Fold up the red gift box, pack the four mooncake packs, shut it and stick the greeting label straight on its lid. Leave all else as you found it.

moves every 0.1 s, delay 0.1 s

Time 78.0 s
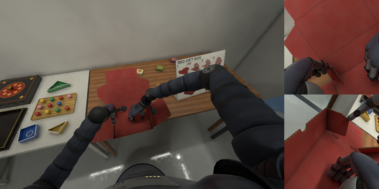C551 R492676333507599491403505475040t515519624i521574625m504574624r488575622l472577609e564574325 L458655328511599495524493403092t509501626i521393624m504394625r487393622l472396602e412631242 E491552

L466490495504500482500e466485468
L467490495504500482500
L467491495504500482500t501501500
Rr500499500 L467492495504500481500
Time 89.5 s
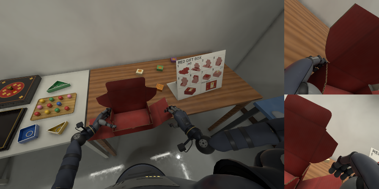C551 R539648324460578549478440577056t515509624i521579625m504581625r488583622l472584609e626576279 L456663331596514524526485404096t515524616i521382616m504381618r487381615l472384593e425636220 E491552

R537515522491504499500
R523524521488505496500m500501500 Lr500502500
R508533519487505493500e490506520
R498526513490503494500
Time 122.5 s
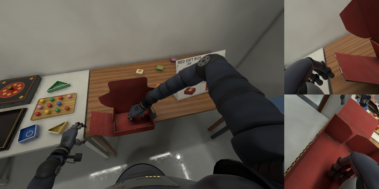C551 R491676332506600497402505481040t515519624i521574625m504574625r487575622l473577609e558565327 L417662304514589543519540411060t515489624i521417625m504411625r488417622l472415609e412617183 E491552

Lt500504500m500505500
L503508503501500499500m500505500
L508521506503501497500t500504500m500503500l500501500
L512531507503502496500m500503500
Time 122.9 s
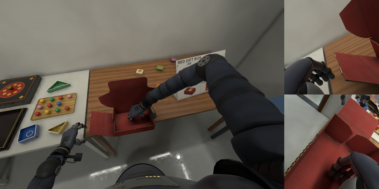C551 R491676332506600497402505482040t515519624i521574625m504574625r487575622l473577609e558565327 L418663304514589543519540411055t515487624i521418625m504415625r488417622l472415609e413618184 E491552

Rm499517504 L514534507503502496500
L514521507503501497500
L513498505
L514481504501501500500
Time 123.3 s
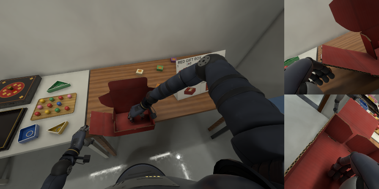C551 R492676332506600497402505481040t515519624i521574625m504574625r487575622l473577609e558564327 L424674307520586547520544412055t515488624i521418625m504418625r488417622l472416609e414621187 E491552

Rm500518504 L515478504501503501500
L516479506501504502500
L516479506502504503500
L516479506502503503500
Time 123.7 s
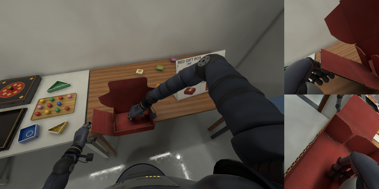C551 R491676332506600497402505481040t515519624i521574625m504574625r487575622l473577609e558565327 L430666309520585548516545412055t515488624i521418625m504418625r488417622l472416609e417622187 E491552

L516479506502503503500
L518481507502505504500
L521487508502506506500
L523492509503507509500
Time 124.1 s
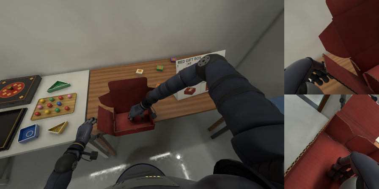C551 R491676332506600497402505481040t515519624i521574625m504575625r487575622l473577609e558565327 L438656311518585550508549413055t515488624i521418625m504418625r488417622l472416609e420623187 E491552

L525495509503508511500
L526496510503509511500i500499500
L527497510502509511500
L522499510503509512500
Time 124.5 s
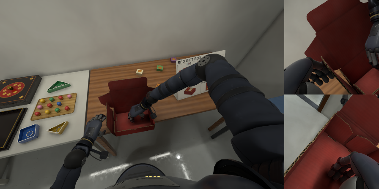C551 R491676332506600497402505482040t515519624i521574625m504575625r487575622l473577609e558565327 L448653314512585552491553416055t515488624i521418625m504418625r488417622l472416609e423627191 E491552

L514503509506510512500
L509507508507511511500
L508508508506512511500
L508508509506512512500
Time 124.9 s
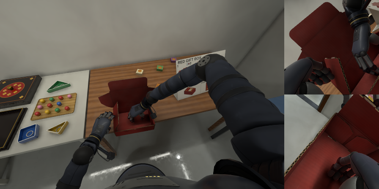C551 R491676332506600497402505482040t515519624i521574625m504575625r487575622l473577609e558565327 L455653318504582557469556423055t515489624i520420625m504418625r488417622l472416609e420628197 E491552

L508508509507512512500i501496500
L509509509506512511500i502496500
L508509509506512511500
L506507508504512511500i502498501
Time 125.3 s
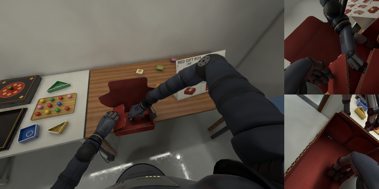C551 R491676332506600497402505482040t515519624i521574625m504575625r487575622l473577609e558565327 L459656321501576565447555436056t515489624i520417625m504418625r488417622l472416609e411627203 E491552

L505506507498512511500
L503505508493512510500
L502505508491512510500i501501500
L502505508491512510500t501495500i499500500m500501500r500505500l500504500
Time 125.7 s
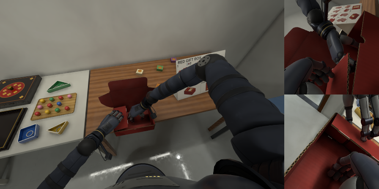C551 R492676332506600498402505482040t515519624i521574625m504575625r487575622l473577609e558565327 L461658324500576565428545447059t515490624i522415626m504418625r488417622l472416609e398624216 E491552

L501505508490512509500t501491500i499503500m500502500
L501505508489512509500t501487499i499504499m500503499
L500505508488512508500t501488499
L501505508488512507500t501491500m500502500r500501500l500501500
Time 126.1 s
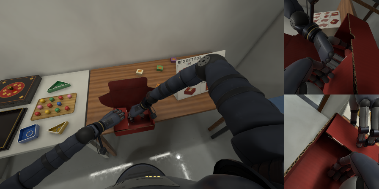C551 R492676332506600498402505482040t515519624i521574625m504574625r487575622l473577609e558565327 L462660326499585553414526456055t515488624i521416626m504420625r488421622l472419609e386615235 E491552

L501505509488512507500t500495500i500501500m500500501
L502505508491512507500
L501506507494510506500t500498500m500499500r500499500l500498500
L501507506497509506500t499500500i501501500r500498500
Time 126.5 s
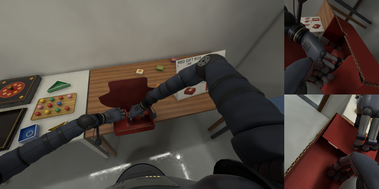C551 R492676332506600497402505482040t515519624i521574625m504574625r487575622l473577609e558564327 L461662328496592540405509469051t516486624i520418625m504421625r488422622l472420609e381605252 E491552

L501508506498509506500t499501500r500497500l500497500
L500509504498508504500t500497500m500501500r500503500l500504500
L499508503499504502500t500491499i500504500m500502500
L498508502
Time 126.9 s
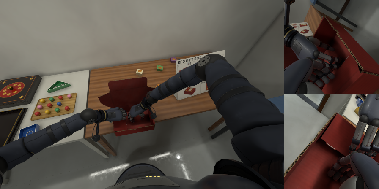C551 R491676332506600497402505482040t515519624i521574625m504575625r487575622l473577609e558565327 L461665329493593537402501481052t515487624i521419625m504420625r488420622l472418609e382603258 E491552

L498508501m500502500r500502500
L498508501t501492499i500505500m500502500r500502500l500502500
L498507501t502491500i500505500m500502500
L498507501t502490499i500506500m500503500r500502500l500502500
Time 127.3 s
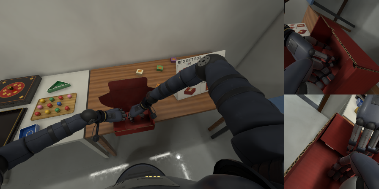C551 R492676332506600497402505482040t515519624i521574625m504575625r487575622l473577609e558565327 L460668329493592537402500482045t514482624i521421625m504423625r488425622l472423609e382603258 E491552

L498507501t501490499i500507500m500503500r500502500l500502500
L497507501500500499500t501489498i500507499m500504499r500503500l500503500
L497505500502499498500t502488498i500508499m500504499r500503500l500503500
L496504500503499498500t502487498i500508499m500504499r500503500l500503500
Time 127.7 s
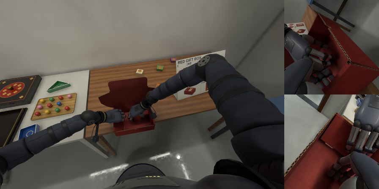C551 R491676332506600497402505482040t515519624i521574625m504575625r487575622l473577609e558565327 L459669329493592537402500482036t514477624i521425625m504426625r488427622l472426609e382603258 E491552

L496503500504499498500t502488498i500508499m500503500
L496503500504500497500t503488498i500509499m500503500r500503500l500502500
L497503500504500497500t503488497i500510498m500504500r500503500l500503500
L497503500504499497500t503488497i500511498m500504500r500503500l500503500
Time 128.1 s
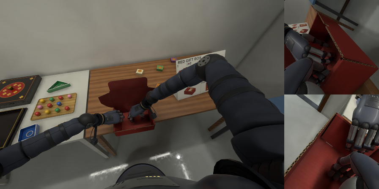C551 R491676332506600497402505481040t515519624i521574625m504575625r487575622l473577609e558565327 L457670329496590542402504481025t514470623i521429625m504430624r488431622l472429609e381603254 E491552

L497503500504499497500t502488497i499511497m500505499r500503500l500503500
L496503500503499497500t503487497i499512497m500505499r500503500l500503500
L495503500503499498500t503486496m500506498
L495503500504500499500t504485495i500514496m500507498r500503500l501502500
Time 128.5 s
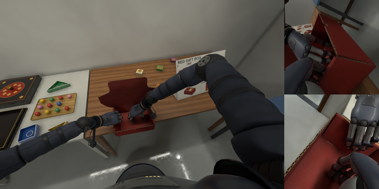C551 R491676332506600497402505482040t515519624i521574625m504575625r487575622l473577609e558565327 L456671328499588547402509481019t514466622i521432625m504433625r488434622l472432609e379603251 E491552

L496502500504500500500t504485495i500516496m500508498r500505498l501502500
L497502501504499500500t504485495m501509497r500506498
L497501501505499501500t504483494i499517495m501509497l500501500
Rm500515504 Lt504481493i499518495m500510497l500501500
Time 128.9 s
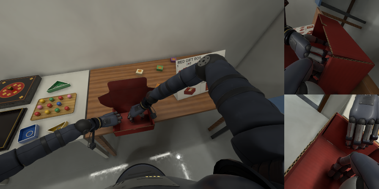C551 R491676332506600497402505481041t515519624i521574625m504576625r487575622l473577609e558565327 L455670328499585553402510481017t515466622i522432625m504434625r487436622l473435609e379604249 E491552

L498502501t504479492i499518494l500501500
L498502501501500500500
Rm500514504 Lt504476491i499519494m501510496l500501500
Lt505475490i499520493m501511496l500501500
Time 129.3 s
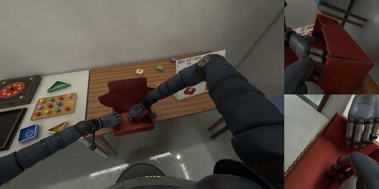C551 R491676332506600497402505481041t515519624i521574625m504576625r487575622l473577609e558565327 L456670328498583555402510482017t515466623i522433625m504435625r487437621l473436609e379605247 E491552

Rm500514504
Rm500513504 Lt505473488i498521492m500512495r501504499l500501500
L497503501
hold
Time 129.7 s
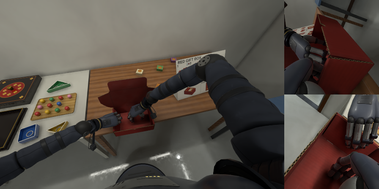C551 R491676332506600497402505481041t515519624i521574625m504576625r487575622l473577609e558565327 L456670328498583556402510482016t515466623i522434625m504435625r487437621l473437609e379605247 E491552

hold
Rm500512504 Lt505475490i500518494r500504499
L499502502
Lt505476490i500516494m501510496r500504499l500501500
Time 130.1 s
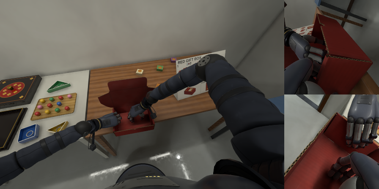C551 R491676332506600497402505481041t515519624i521574625m504575625r487575622l473577609e558565327 L455671328498583556402510482010t515463622i521438624m504438624r488438621l473437609e379605247 E491552

hold
Lt504477490i499513495m500508497r501504499l500503500
Lm500508497l500501500
Lr500504499l500501500
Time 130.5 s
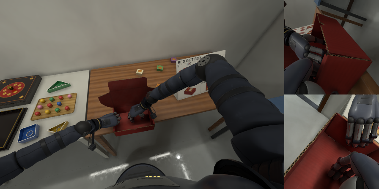C551 R491676332506600497402505481040t515519624i521574625m504575625r487575622l473577609e558565327 L455671328498583556402510482004t515461622i521443623m504441623r488440621l473438609e379605247 E491552

L501500501l500502500
hold
Rm499512504 L500499502
L500498501i499512495r501505498l501503499
L500499502500499499500
Lt504475489i499514495m500509496
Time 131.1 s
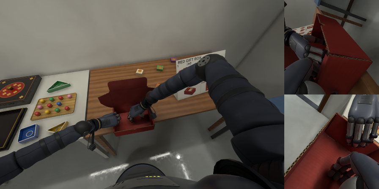C551 R491676332506600497402505481040t515519624i521574625m504575625r487575622l473577609e558565327 L455670328498583555402510482004t515461622i521442623m504441624r488440621l473439609e379604247 E491552

L500500501
Rm500512504
L500501502
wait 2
L499507502t504476489i500512495r500504499l501502500
L499513501t504478491i500511496
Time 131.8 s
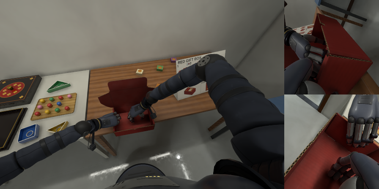C551 R491676332506600497402505481040t515519624i521574625m504575625r487575622l473577609e558565327 L455670328498583555402510482004t515461623i520443624m503442624r488440621l473439609e379605247 E491552

L499518501t504480492i500510496m501507497r500503499
Rm501511504 L499523501t504477490i499509497m501505499l500502499
L499525501t504478490i499508497
L499523501r500502499
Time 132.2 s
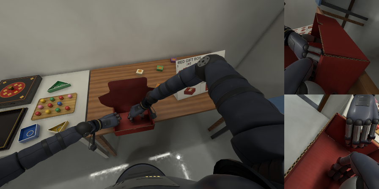C551 R491676333506600498402505482041t515519624i521574625m503575625r487575622l473577609e558565328 L455673329499582557402511482004t512461623i521443624m504442624r488441621l473439609e380606248 E491552

L499521501t507479491l501501500
Rm501511504 L499523501
L498523501t507480492i500507497m500504498
L498522501
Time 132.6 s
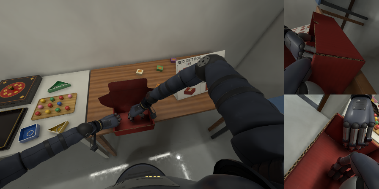C551 R491676333506600498402505482041t515519624i521574625m504575626r487575622l473577609e558565328 L455675330499582557402511481004t510462622i520444624m504442624r487440621l472439609e381607248 E491552

hold
Rm501510503
L498520501
L498515501
L498510501
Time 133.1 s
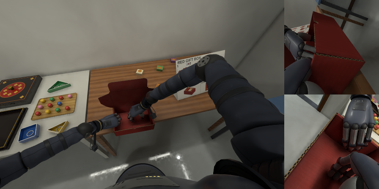C551 R491676333506600498402505482041t515519624i521574625m504575626r487575622l473577609e558565328 L455675330499583556403511481004t509462622i521444623m504442624r487441621l473439609e381607249 E491552

L498505501
L499501501t506485495i500505498m500503499r500501500l500501500
L499499501t502495498i500502499m500501499r500501500
Rm500509504 L499499501t499501500i500500499m500500499r500499500l500499500
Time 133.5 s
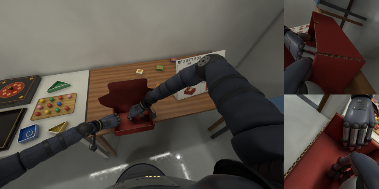C551 R491676332506600497402505482040t515519624i521574625m504575625r487575622l473577609e558565327 L455674328498583555402510481004t510462622i521443624m504441624r487440621l473439609e380606247 E491552

L500499501t499503500i500499500m500498500r500498500l500498500
L499498501t499503500i500497500m500497500r500497500l500497500
L499498501t499504500i500496500m500496500r500496500l500495500
L500499501t502510501i500489501m500492500r500492500l500491500
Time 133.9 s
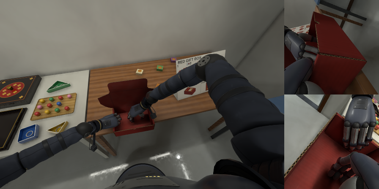C551 R491676332506600497402505481040t515519624i521574625m504575625r487575622l473577609e558565327 L455674328498583556402510481009t510464622i521441624m504439624r487438621l473437609e380606247 E491552

Lt504510502i500489502m500493501r500493500
Li500493501m500494501l499495500
Lt503504501r500498500
Li500501500
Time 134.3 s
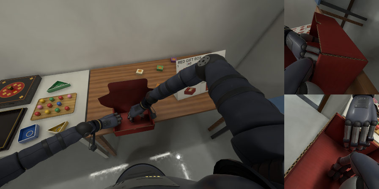C551 R491676332506600497402505481040t515519624i521574625m504574625r487575622l473577609e558565327 L455673328498583556402510481027t512474624i521430625m504432625r487431621l473428609e380605247 E491552

R504507497500500498500 L499500501499500500500t501505500i500497500m500496500r500496500l500496500
R506496492504502500500 L499497502493500498500t501505500i500496500m500496500r500495500
R508482486508504503500m500509503 L499493503487500497500i500496500r500496500l500496500
R508467486507506506500m500502500 L500483503485500496500
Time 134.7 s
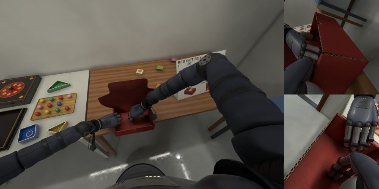C551 R492675331505600500402505483043t515519624i521574625m504580628r487575622l473577609e560563327 L455673328499585552402511481036t514479624i521428625m504427625r487427621l473425609e379604248 E491552

R508459489505508507500m500493497 L504474500484500496500e495482518
R508458491503509507500m500492497 L505470496484501498500
R508462492503509507500t500495500i500505500m500499497r500505500l500505500 L504470493484501500500
R507475494503512507500t500487500i500514500m500511499r500513500l500514500 L502470490484501501500
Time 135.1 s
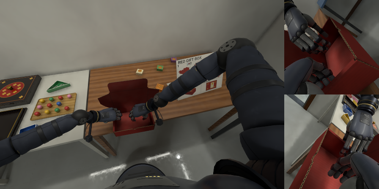C551 R495659326496600509400496494042t515519624i521574625m504577626r487575622l473577609e571550325 L456663327503595531403511479039t515480624i521426625m504426625r487425621l472423609e377596256 E491552

R506489495503514508500t500479500i500521500m500519500r500520500l500518498 L501472488485500502500t500504500i500496500m500495500r500496500l500496500
R506496495503515508500m500516500r500517500l500514497 L502482490492494499500t500513500i500488500m500487500r500488500l500488500
R506496496503516508500l500507497 L506492493500488496500t500521500i500480500m500481500r500483501l500481497
R506496495503516508500e531531486 L507496493505485494500t500518500i500482500m500482500r500483500l500485496
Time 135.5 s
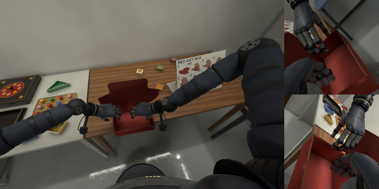C551 R498651324487598516402485513078t515501624i521594625m504593626r487594622l472594607e583551321 L457652322502599513403506475048t515484624i521421625m504421625r487421621l472418610e375590259 E491552

R506496495503515508500e535535482 L507496493506484493500r500489500
R507497495504515508500e532536480 L508497493506484493500
R506497496504516508500e525536480 L508497494506484494500
R506497496504516508500 L508497494505484494500
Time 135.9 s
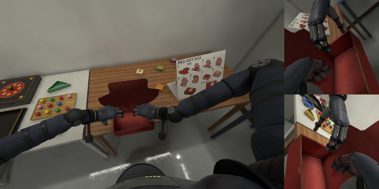C551 R500649322480595524410472535084t515497624i521596625m504596625r487597622l472597606e597564315 L460651320508597522413517454084t515502624i521404625m503404625r487404622l473405607e374594251 E491552

R505497495504515509500 L508497494505484493500
R505496494504515509500 L507497494506484493500
R505496495503516508500 L507497494506484494500
R505496495503516508500 L508497494506484494500
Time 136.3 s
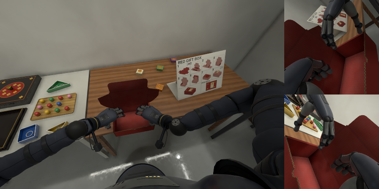C551 R502648321476591533423461550084t515497624i521596625m504596625r487597622l472597606e603577307 L463649317511595530426528438084t515503624i521403625m503403625r487403622l473405607e377603239 E491552

R505498495504515508500e498522492 L508497494506484494500
R505506494503513507500 L508497494506484494500
R504516494502510505500 L508497494506484494500
R502531497502505503500 L508497494506484494500
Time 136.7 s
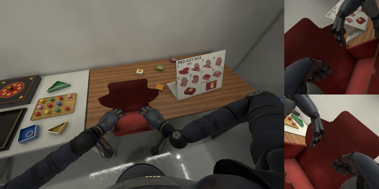C551 R504646319474586543442450564084t515497624i521596625m504596625r487597622l472597606e603587303 L466648315511591540446540426084t515503624i521403625m503403625r487403622l473405607e387616225 E491552

R500540501501502501500e488521496 L508498494506485495500
R499529501 L507506493505487496500
L506516493504490496500
R500501500 L503531496502494498500e528507477
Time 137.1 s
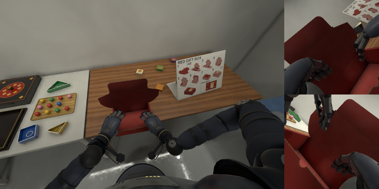C551 R505660318474584547448447567084t515497624i521596625m504596625r487597622l472597606e599596301 L470647312508586551470551419084t515503624i521403625m503403625r487403622l473405607e404626209 E491552

R500499501 L501540501e519506488
R499500505 L499529506
R498500510 L498510511
R497500516500499500500 L497500516500499500500
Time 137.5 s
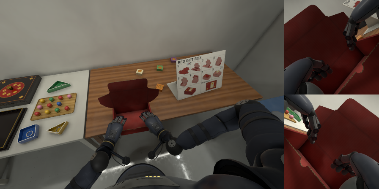C551 R505660319474585547448447567084t515497624i521596625m504596625r487597622l472597606e599595301 L471660313507585553475553419084t515503624i521403625m503403625r487403622l473405607e413628203 E491552

R496500521500498500500e497491508 L496500519
R496500524500498500500e496490509 L496500522500498500500
R495500525500498500500e497491508 L496500522500498500500
R495500523500498500500e497493506 L496500520500498500500
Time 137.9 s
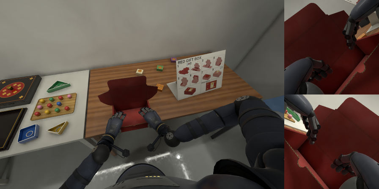C551 R503660328473585546447447566084t515497624i521596625m504596625r487597622l472597606e598592304 L469661321506585553477553418084t515503624i521403625m503403625r487403622l473405607e413630210 E491552

R496500520500498500500e497494506 L496500518
R497499517 L497499515500499500500
R498498512500499500500 L498499511500499500500
R500494502 L500494502
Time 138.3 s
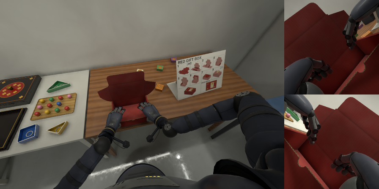C551 R501660336472585545445447565084t515497624i521596625m504596625r487597622l472597606e597590306 L467660328505585553478553418084t515503624i521403625m503403625r487403622l473405607e413632217 E491552

R502490494 L502490493
R501492493 L502492492
hold
hold
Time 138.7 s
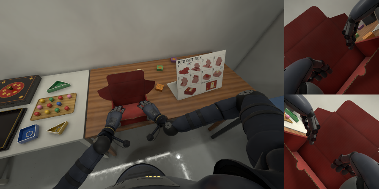C551 R502657336472585545445447564084t515497624i521596625m504596625r487597622l472597606e598588306 L468657328505585553479553418084t515503624i521403625m503403625r487403622l473405607e413631217 E491552

hold
hold
L500499499
L500498498
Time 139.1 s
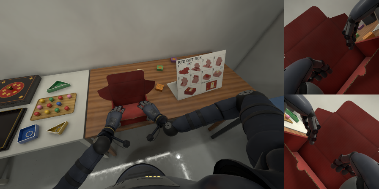C551 R502657336472585545445447565084t515497624i521596625m504596625r487597622l472597606e598588306 L468657328505585553479553418084t515503624i521403625m503403625r487403622l473405607e413631216 E491552

hold
hold
hold
R519500509500498496500e512486498 L483486498499497500500
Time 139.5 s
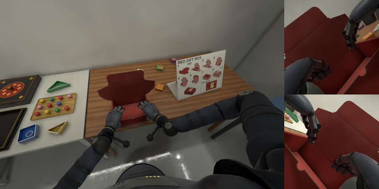C551 R502657336472585545445447565084t515497624i521596625m504596625r487597622l472597606e598588306 L468657327505585553479553418084t515503624i521403625m503403625r487403622l473405607e413631216 E491552

R538501519500496492500e526474493 L464473496498495500500
R546501523499495491500e529471489 L457469495497495500500
R546501522499495491500e527472488 L457470495496495500500
R545501522499495491500e524475487 L457469495497495500500
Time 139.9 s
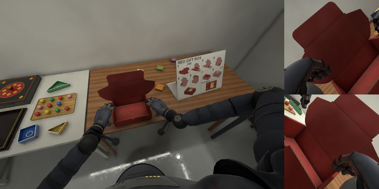C551 R517658343478588543436454561084t515497624i521596625m504596625r487597622l472597606e606580304 L453647326502586550484550415084t515503624i521403625m503403625r487403622l473405607e403626216 E491552

R545502523499495491500e521480486 L457469495497494500500
R545501523500495491500e518483486 L457469495497494501500
R544501523500495491500e515486487 L458469496497495501500
R537501525499495491500e508487494 L457470496496495500500
